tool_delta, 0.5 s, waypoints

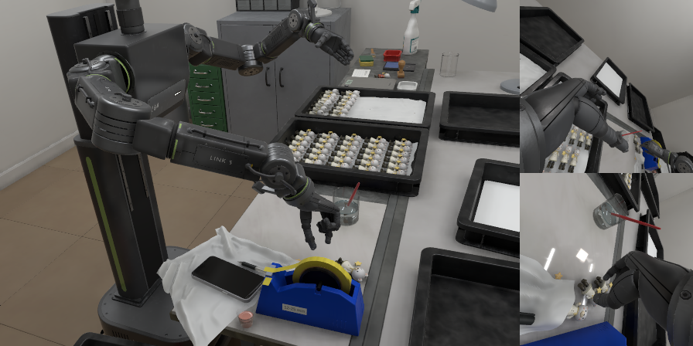R 90 577 739, 8 93 -37, 78 17 61, 17, tips 13 19 105, 13 60 106, 5 37 62, -8 34 56, -18 33 50. L 192 321 1277, -11 19 -98, -94 -33 4, 81, tips 13 10 103, 18 -89 104, 3 -89 105, -11 -90 102, -24 -88 86. Camera 647, -3 48 88, 100 6 0

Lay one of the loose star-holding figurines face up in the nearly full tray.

R517509548500500500500t500500500i500500500m500500500r500500500l500500500 L500500500
